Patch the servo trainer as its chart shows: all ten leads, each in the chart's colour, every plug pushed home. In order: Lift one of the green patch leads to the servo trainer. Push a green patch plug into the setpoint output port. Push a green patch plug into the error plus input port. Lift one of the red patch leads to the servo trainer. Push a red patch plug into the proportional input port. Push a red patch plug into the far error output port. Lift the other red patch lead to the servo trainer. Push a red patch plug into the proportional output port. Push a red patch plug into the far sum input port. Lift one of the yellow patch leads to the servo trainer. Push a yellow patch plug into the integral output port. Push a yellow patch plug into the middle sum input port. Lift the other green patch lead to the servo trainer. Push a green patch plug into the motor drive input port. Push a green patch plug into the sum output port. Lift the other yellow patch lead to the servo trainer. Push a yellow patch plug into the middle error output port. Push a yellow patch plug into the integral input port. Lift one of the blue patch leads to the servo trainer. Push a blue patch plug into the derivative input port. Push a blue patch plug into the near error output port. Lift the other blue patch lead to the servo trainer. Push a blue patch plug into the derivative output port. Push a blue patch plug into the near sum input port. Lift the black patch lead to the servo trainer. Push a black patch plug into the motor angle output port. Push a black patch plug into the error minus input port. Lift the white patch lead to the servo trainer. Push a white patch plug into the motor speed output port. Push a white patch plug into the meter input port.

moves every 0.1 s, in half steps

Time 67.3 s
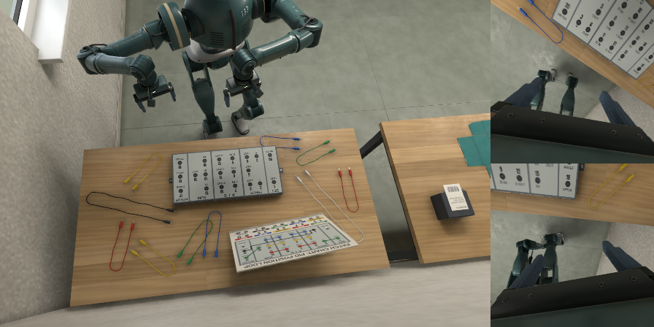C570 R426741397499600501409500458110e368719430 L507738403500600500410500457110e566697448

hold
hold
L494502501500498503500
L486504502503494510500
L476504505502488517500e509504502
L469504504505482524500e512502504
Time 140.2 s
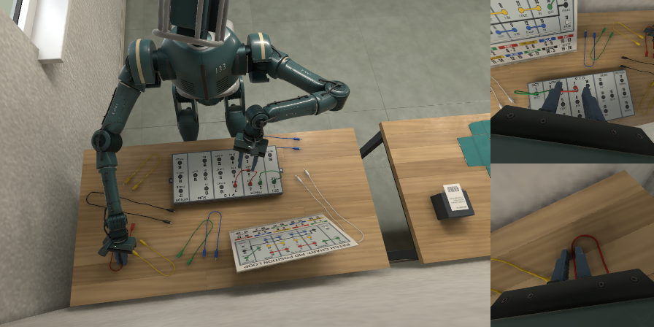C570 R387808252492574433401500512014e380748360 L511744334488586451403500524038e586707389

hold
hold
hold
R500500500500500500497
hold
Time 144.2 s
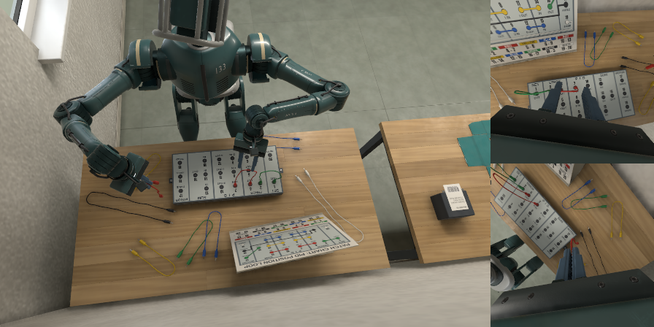C570 R435720311526596498463508407003e373703361 L511744334488586451403500524038e586708389

R604494538509470492500e548492476 L481504506497496500500
R605502540507470490500e553502473 L460510513496490499500
R605508540508468489500e554506475 L437514520493484500500
R601512539507470488500 L422516524490478500500
R593510536507474488500 L424528525490478500500
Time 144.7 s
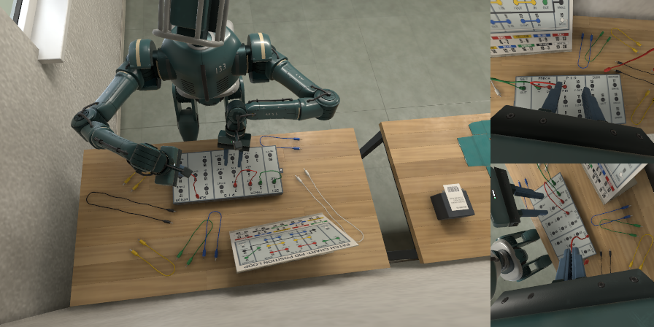C570 R461721321533594511489516402003e387702354 L499747338494584446401501512038e576705379

R586510532506476489500 L436546522489478502500
R577510528506478489500 L452568517489478502500
R566510525503480490500 L464584511489478502500
R553512520502484491500 L472584501489482502500e447542467
R542510517502488494500e524504495 L480574493490488503500e459538481
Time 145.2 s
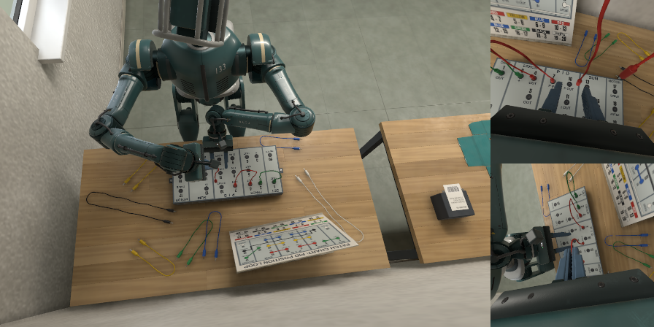C570 R480724328538590522510520402003e400706350 L486765341505578438400501492038e557713366

R533508513502492494500 L491554486494494501500
R524506508501494496500 L499534484
R512504504 L500516490500498500500
hold
hold
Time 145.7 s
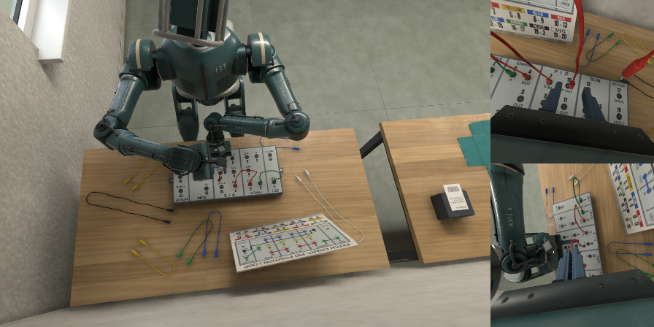C570 R486725330539589524515520403003e403706349 L485774338508576436401500489038e554718365

hold
R500500500
hold
hold
hold
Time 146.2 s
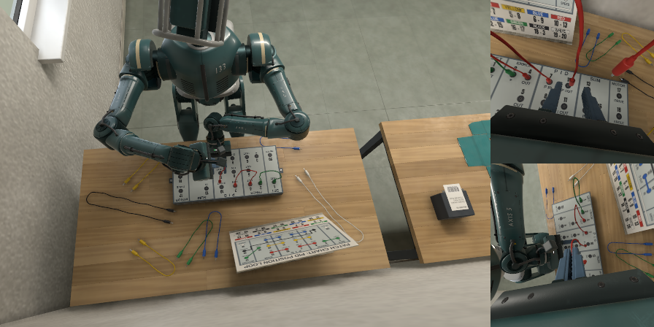C570 R486725330539589524515520403003e403706349 L485774338507576436401500489038e554718365

hold
hold
hold
hold
hold
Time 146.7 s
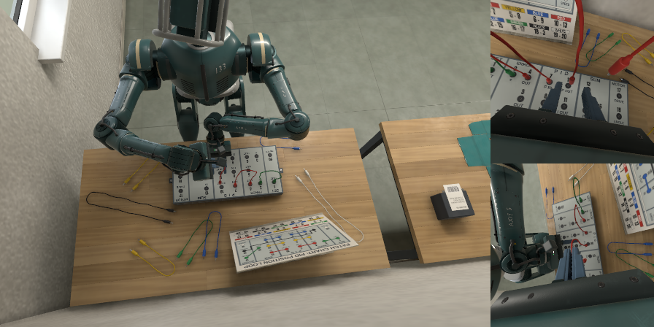C570 R486725330539589524515520403003e403706349 L485773338507576436401500489038e554718365

hold
hold
hold
hold
hold
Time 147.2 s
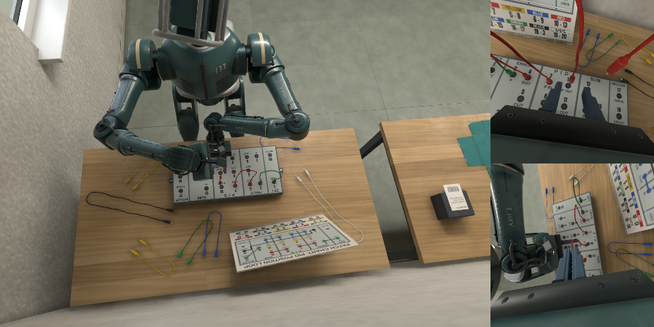C570 R486725330539589524515520403003e403706349 L485774338508576436401500489038e554718365

L500510483510500503492
L503520467518500503500
L504528465514502501500
L505534471
L504536475500500500500
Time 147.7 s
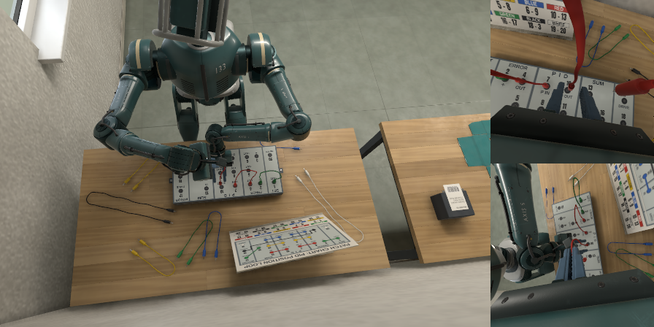C570 R486725330539589524515520403003e403706349 L486779332506582443401500489030e556720365

L502534477
L501520486
hold
L500500500
L500500500500500500470
hold
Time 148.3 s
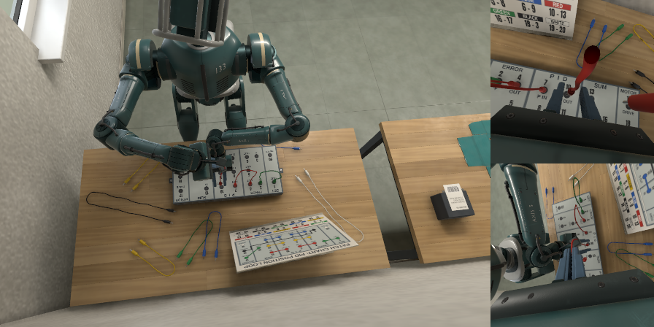C570 R486725330539589524515520403003e403706349 L486784329506582443401500489025e556723365

hold
hold
hold
hold
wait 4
R502514501 L500514503497500500500e500504500
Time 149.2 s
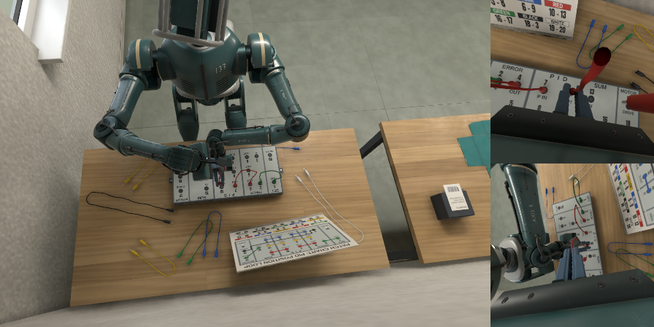C570 R486725330539589524515520403003e403706349 L486784329506582443401500489012e556723365

R500530503 L502528507493500500500e500512500
R500538503 L503534510490500500500e497520500
R500538503 L502532507492500501500e499522502
R502536504 L502526504e499516502
R502536504 L500522503
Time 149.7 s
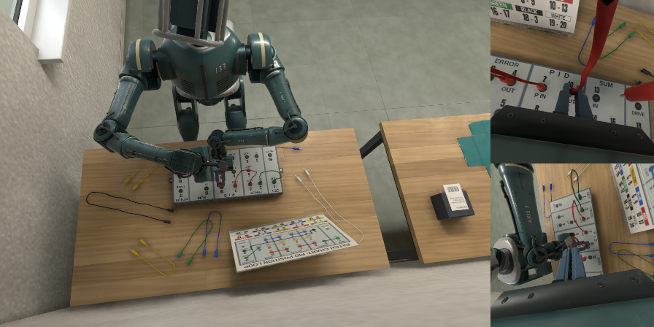C570 R486734331539589524515520403003e401711349 L487791330506578438401499489012e555727366

R502536504 L499520502
R502534501 L500518500
R500520500 L500510500
L500508500500500500500
hold
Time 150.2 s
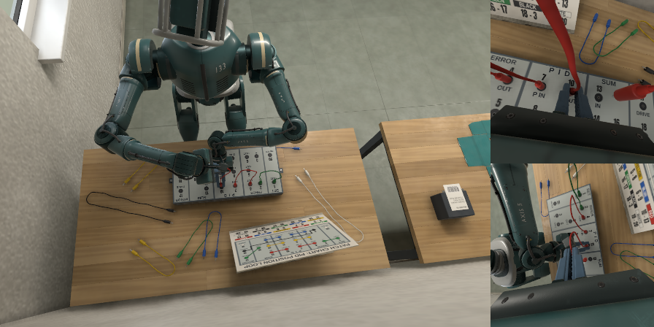C570 R486741332539589524515520403003e400715349 L487794330506578437401499489012e555729366

R500500500
L501506498
L501496498
L500486500
L500484500
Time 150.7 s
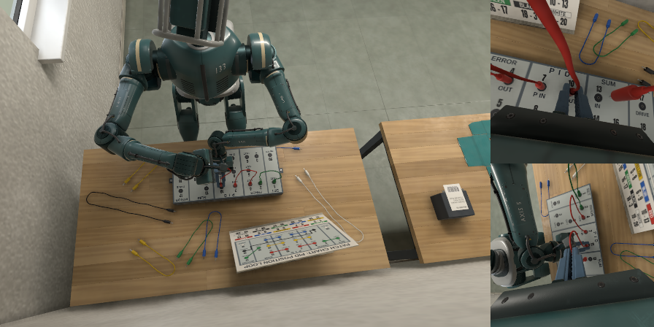C570 R486741332539589524515520403003e400715349 L487794330506578438401499489012e555729366

hold
hold
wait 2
L501500498498500499500
L501502496
L501506496
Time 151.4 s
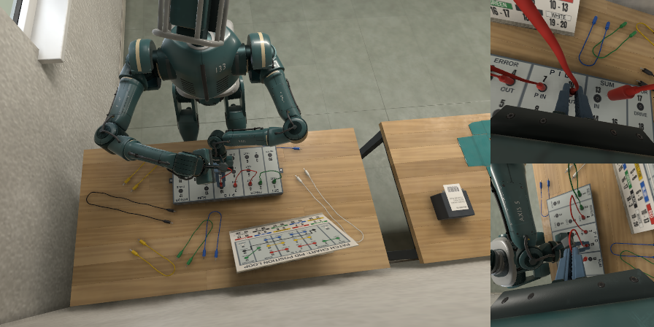C570 R486741332539589524515520403003e400715349 L487792330507578437401500489012e555728366

L501512498
L500516500
L500516500
hold
hold
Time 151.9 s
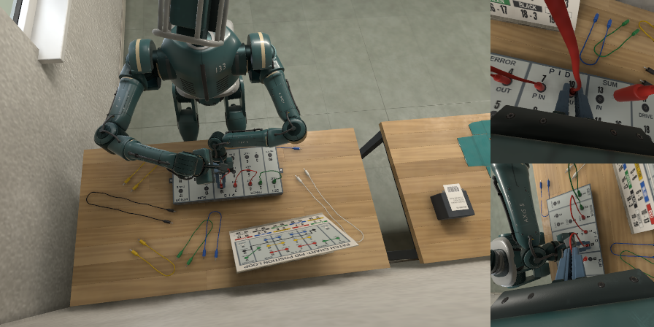C570 R486741332539589524515520403003e400715349 L487795330507577437401500489012e555730366

hold
L500512503e498500499
L500522503
L502528501
L502528501
L502528501
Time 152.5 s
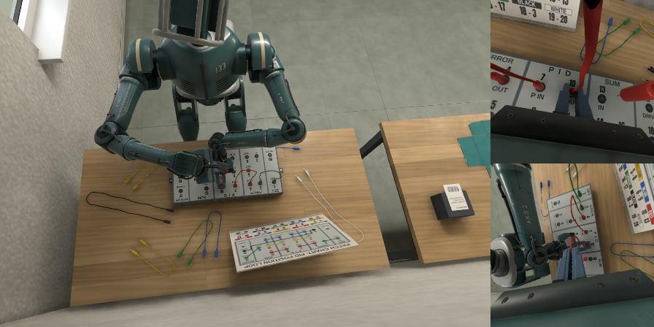C570 R486741332539589524515520403003e400715349 L487798330507577436401499489012e554731366

hold
hold
L500512503
L500506503503500500518
L500504503
hold
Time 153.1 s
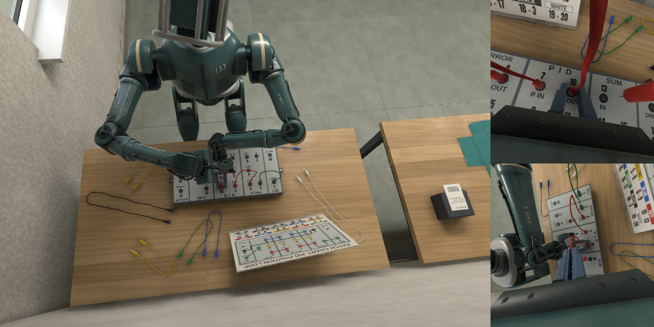C570 R486741332539589524515520403003e400715349 L487798330507577437401500489026e554732366

hold
L500496500
L501488508
R500502500 L498476519500500500508
R497506500 L493462530e498478496
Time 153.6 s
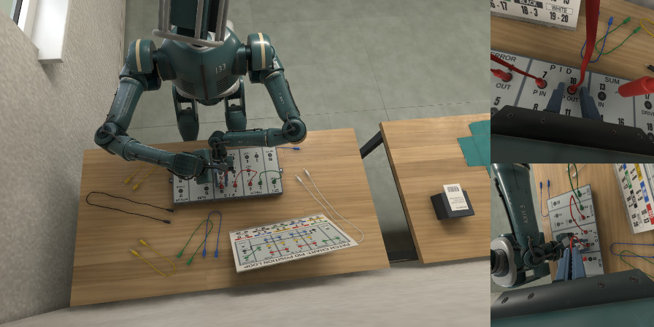C570 R486741332539589524515520403003e400715349 L487795332507577437401500489034e555731366

R493510500 L488450536e490470493
R488516499 L476440532
R486522499 L464438525
R482528497 L452436517498500499500
R480532497 L446436512
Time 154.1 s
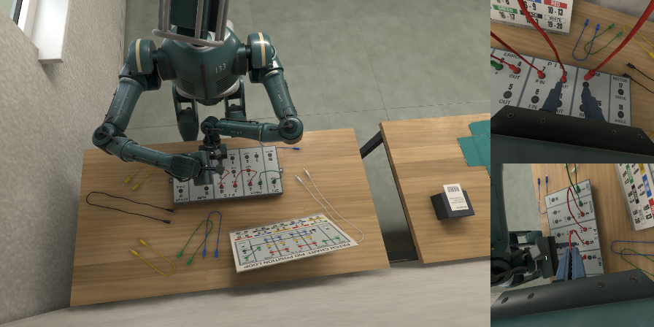C570 R484745332539589524515520403003e396718349 L481782339506577437401499489038e548724363

R481530498 L448446506e448472486
R483524500 L457460500
R488518499 L471476495
R491514498 L482488494
hold
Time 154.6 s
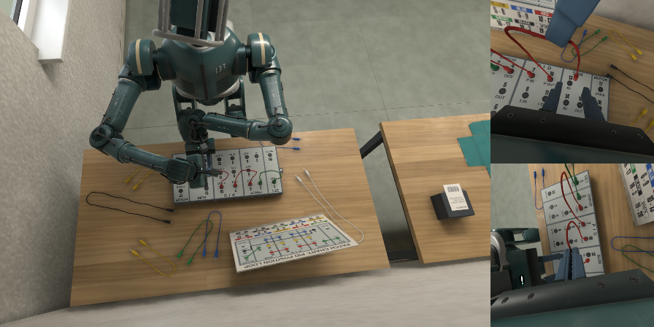C570 R479752331539589524515520403003e393722350 L469770339507577436401500489038e538719361

L498500499
hold
hold
hold
L500500500
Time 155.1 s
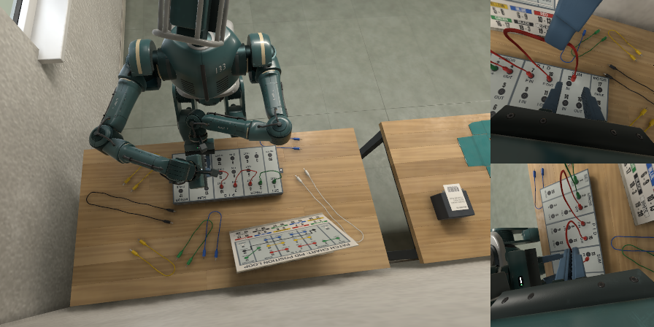C570 R479752331539589524515520403003e392722350 L469770339507577436401500489038e538719361

hold
hold
L498522483498500499496
L495542466498500499492
L496550459500500500500
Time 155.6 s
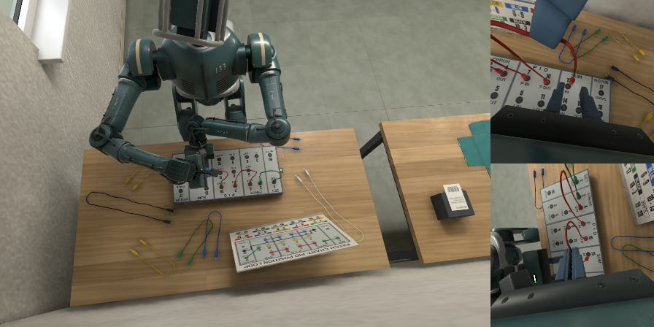C570 R479752331539589524515520403003e392722350 L469775336507576436401500489030e538722361

L497546460
L499544464
L500538470e497510500
L502524481e500502500
Le500500500
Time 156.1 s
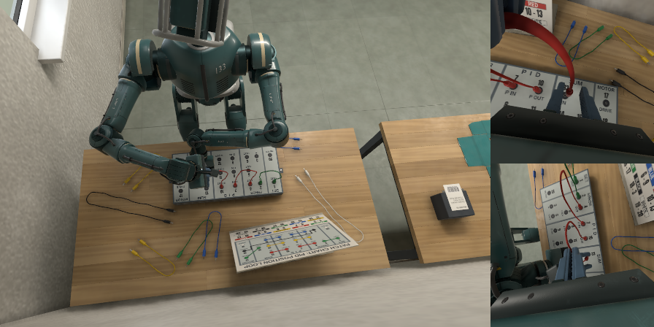C570 R479752331539589524515520403003e392722350 L469785327507577436401500489030e537726361

hold
R500500500 L500500500500500500470
hold
hold
hold
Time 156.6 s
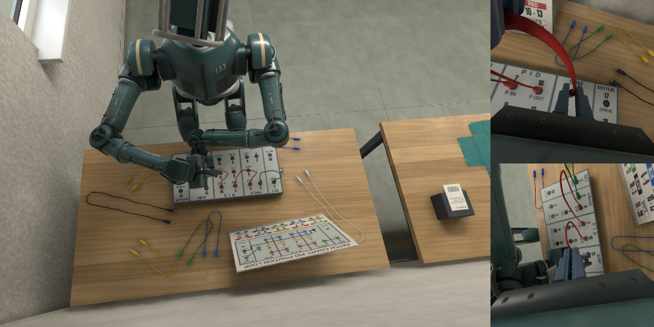C570 R479752331539589524515520403003e392722350 L469785327507577436401500489012e537726361

hold
hold
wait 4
R502514494 L507522500496500499500
R506528489e503504500 L514542501492500501500
R507534488e506510499 L512540501
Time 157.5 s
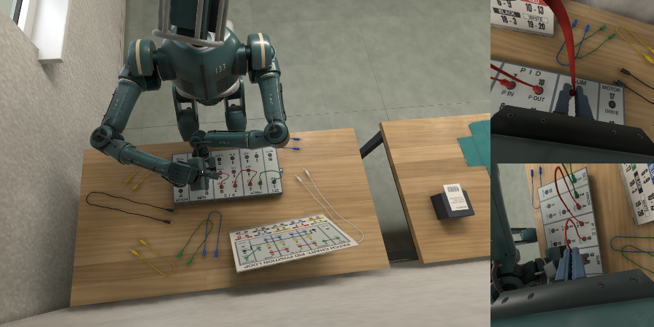C570 R480756329539589524515520403003e393722350 L471791327507574433401500489012e538729361

R507532488e508516499 L504526501
R507532488e508514499 L500518500
R505534486 L500518500
R505532486 L500510500
R506532489
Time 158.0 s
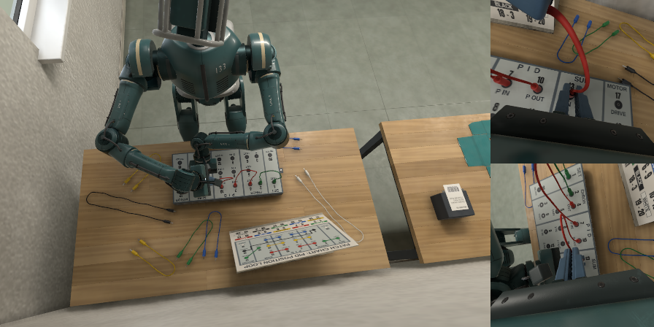C570 R481765326539589524515520403003e395726350 L471795327507574433401499489012e538731361

R503520492
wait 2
R500500500
hold
L500504500
L500510500
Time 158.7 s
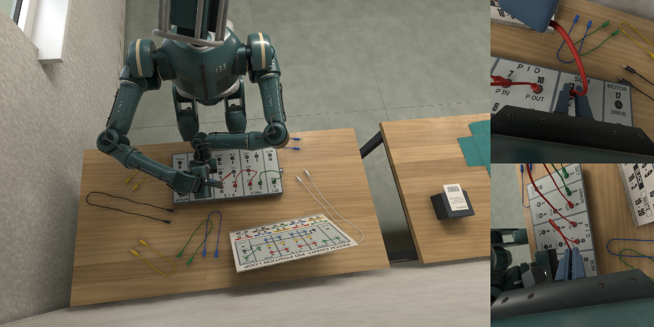C570 R482766325539589524514520403003e396728350 L471795327507574433401500489012e538731361

L500518500
L500524500
L502528501
L502528501
hold
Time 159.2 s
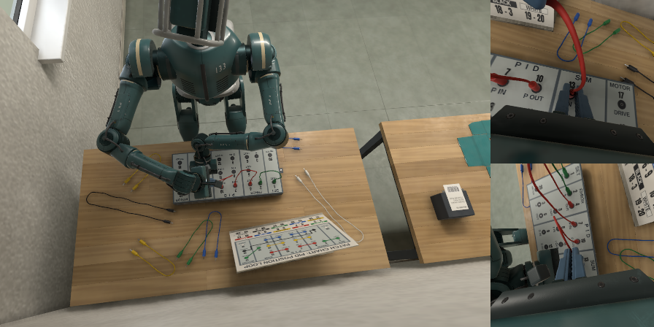C570 R482766325539589524514520403003e396727350 L471797327507573432401499489012e538733362

hold
L500512500
R500502497501500498517 L500506500503500500518
L500504500
hold
hold
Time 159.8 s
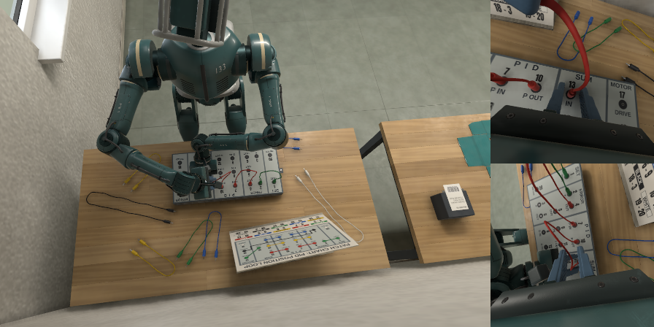C570 R482767325540588524515520403020e396728350 L471798327507574433401500489029e538734362

R500496500 L500496503
R494486495 L500486510
R486470492500500500494 L499474522500500500508
R477452488 L499458532501502498500e505474496
R470440487499498502500 L502442537503502500500e508464496
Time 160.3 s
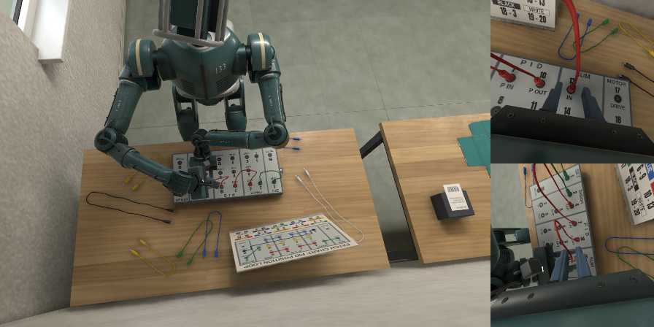C570 R479760324540589524515520403014e394725350 L471792331507574433401500490038e538731361

R457442500497492500500 L509426532506504499500e518458499
R443454519494486501500 L517420520507508498500e529450502
R425464539492478501500 L523408510507512498500e544440505
R416476554492474501500 L526402502508512499500e550440513
R412482564492470501500 L530398497511512498500e557438518
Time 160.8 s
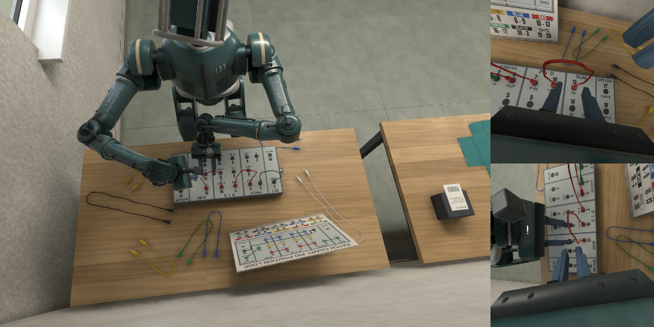C570 R462748330535590524529514405014e381720354 L475769336502578437400501498038e548717363

R411492565492470501500 L531404499511514498500e553446523
R409494564493470500500 L540412497510514497500e557450528
R409502564493468500500 L552428497508514499500
R417516560494468501500 L568452496508514499500
R425534553493468502500 L585470494510516500500
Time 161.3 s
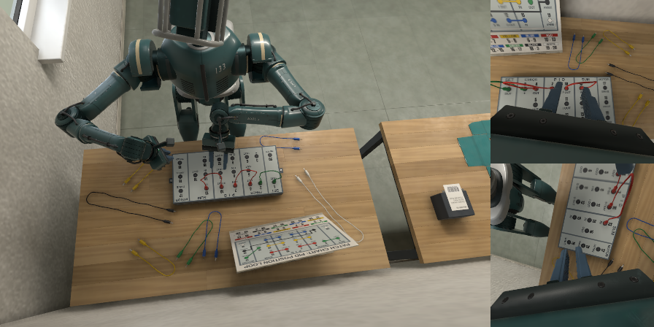C570 R441747346529592525552507415014e360721367 L486749336495582444401501510038e565706371

R438558546494468501500 L596482492510516500500
R449578537494470501500 L598488494507514500500
R456592532496470499500e465520546 L581492496506512499500
R457596530496468499500 L560494497506508499500
R458598529496468499500 L531496499
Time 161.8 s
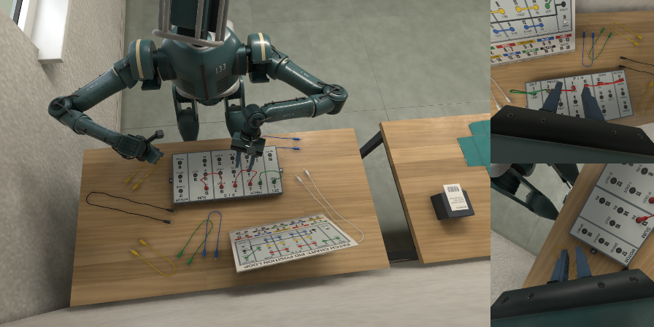C570 R424769357521594527576502435014e349727381 L510744335488586451403500524038e586710388

R461596528494470501500 L508498499
R464594525497474500500
R469590521497476500500 L500500500500500500500
R479584514497484500500
R488576509498490499500
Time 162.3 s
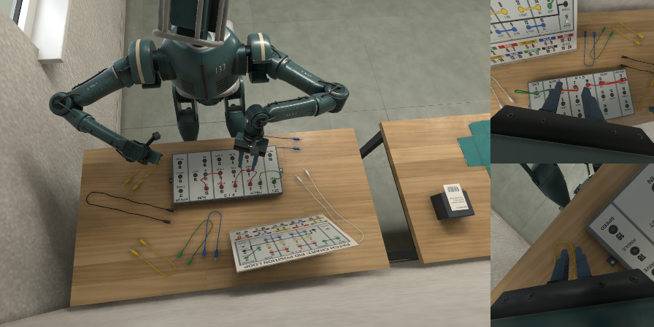C570 R416794363514595527589500454014e345733389 L512744335488587451403500524038e586710389

R495556504
R499540502
R500520500
hold
hold
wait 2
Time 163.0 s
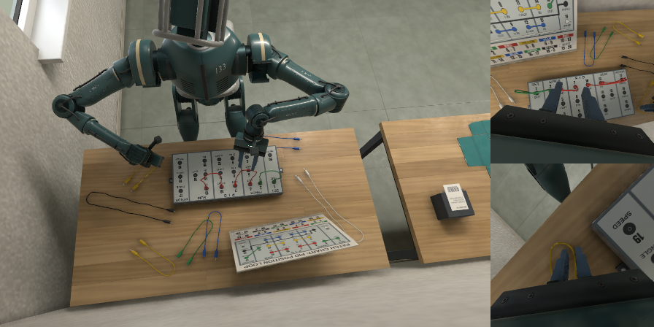C570 R415804364514595528590500455014e346736389 L512744335488587451403500524038e586710389

R500502500
R500506500
R500510500500498500500
R500510500
R500510500498498499500
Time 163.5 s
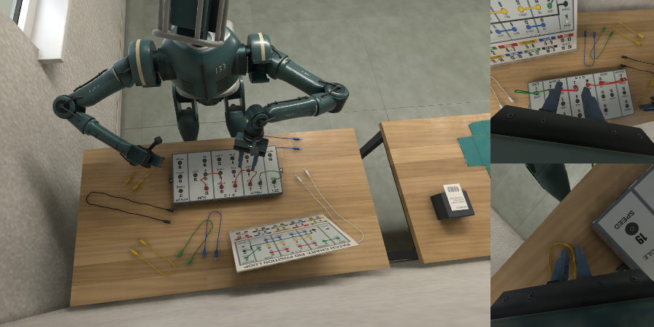C570 R415806364514595527590499456014e346737389 L512744335488587451403500524038e586710389

R500512500
R498512499
R500510500
R500508500
R500508500
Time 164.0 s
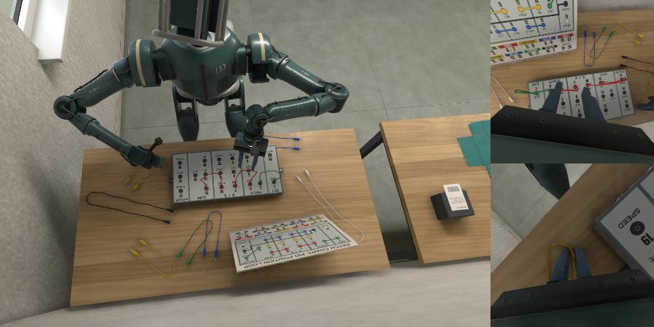C570 R415808364514595527590499457014e346737389 L512744335488587451403500524038e586710389

R500510500
R500510500
R500508500
R500508500
R500500500
hold
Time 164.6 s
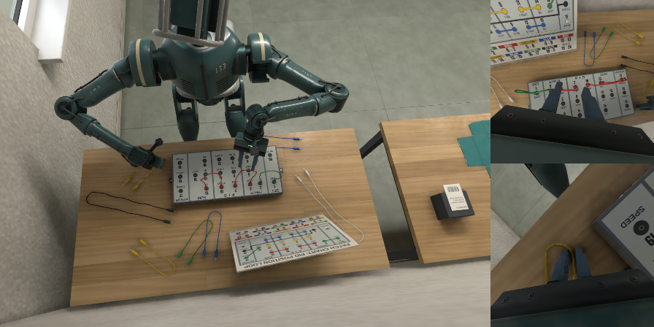C570 R415810364514595527590499457014e346738389 L512744335488587451403500524038e586710389

hold
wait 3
R500500500500500500492
hold
hold
hold
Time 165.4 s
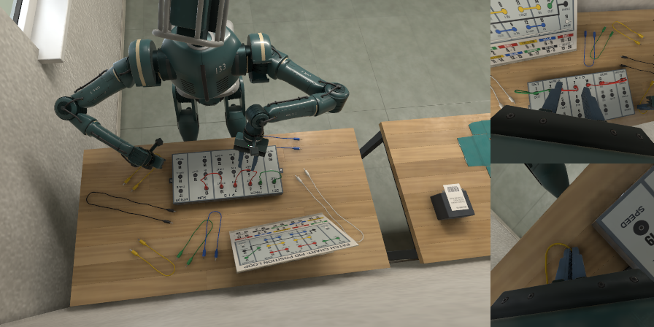C570 R415810364514595527590499457003e346738389 L512744335488587451403500524038e586710389

hold
hold
R500492500
R503482500500502500500
R504470498500506500500
R504460498502508501500
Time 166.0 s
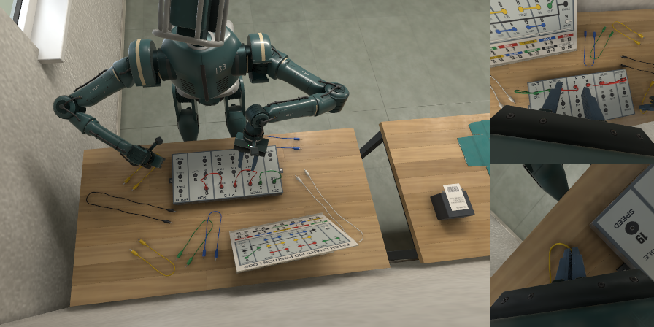C570 R415805364515595527589499454003e346737389 L512744335488587451403500524038e586710389

R506448499503510500500
R507440498503510500500
R507430498502512501500
R510420497502514501500
R510410497503516500500
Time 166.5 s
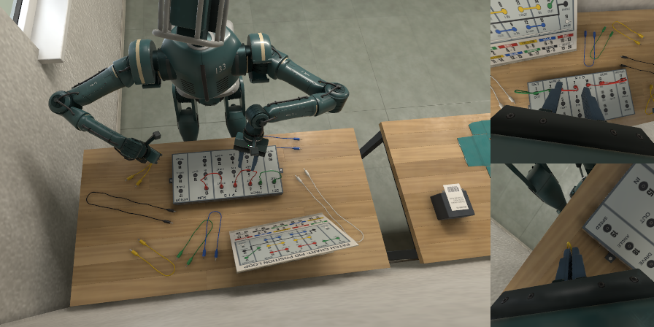C570 R418786363518595526583500444003e345732389 L512744335488587451403500524038e586710389

R508402496503518500500
R506398495504520501500
R505396494504520501500
R503398492504518501500e506468485
R502398491504518501500
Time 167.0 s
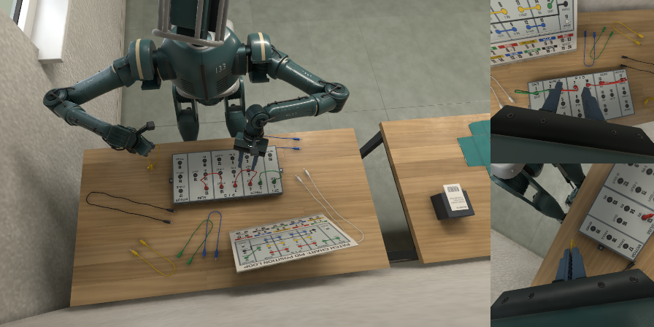C570 R419758362522594526572502430003e345725387 L511744335488587451403500524038e586710389

R503402492504518501500
R506408492506518499500
R515416494506518499500
R525426494504520501500
R535436497504520501500
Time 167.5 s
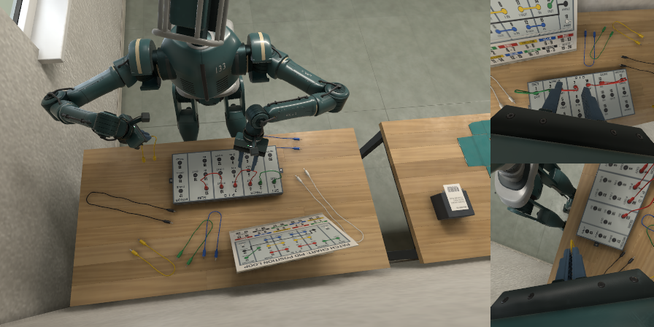C570 R422737360527593526560505420003e349718380 L512744335488587452403500524038e586709389

R544446498506518499500e529470465
R557458501506518499500e535472461
R568468503504518501500 L498500503
R579480505506518499500 L485502514498496499500
R588488506506518499500 L465504529496492499500
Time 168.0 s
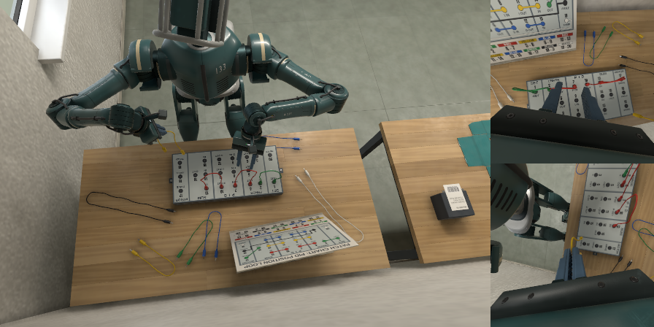C570 R441726361531591526544510411003e360712369 L509744337489586450402500522038e585710388

R593498503506518499500 L445506546494486501500
R595504497504520498500 L429508561493484500500
R592508487506520499500e562484461 L421506568491482498500
R587510478506518499500 L421506568490482500500
R579510472504516498500 L434522558492482501500
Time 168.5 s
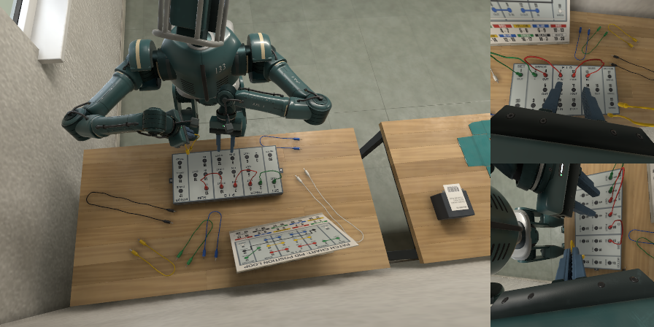C570 R463727359535590525530515406003e377708357 L492746352497583444400502508038e568704373

R569512472504516498500 L449540544490482503500e407490454
R557512471504514498500 L465564529490482503500e423490467
R549510469504512498500 L482584517490482503500e438506473
R537508468504508498500 L496590499493486502500e457534480
R527510468503508500500 L500584487496490502500e474548485
